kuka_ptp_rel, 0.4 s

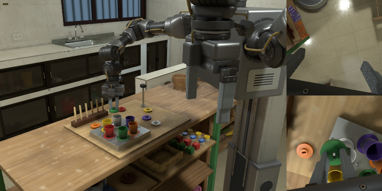R joints 78 66 -105 105 -66 -11 62, 411 -463 130, 0 0 -100, -91 42 0, 22. L joints -11 136 19 124 -63 37 145, 380 423 490, 0 0 -100, 0 100 0, 110. Torso joints 931. Base. Camera 618 835 677, -26 -90 -35, -96 27 0

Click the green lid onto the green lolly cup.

R: PTP_REL {A1 -1.02, A2 -9.54, A3 2.88, A4 9.75, A5 -5.77, A6 -4.71, A7 30.35}
R: GRIP(12.9)
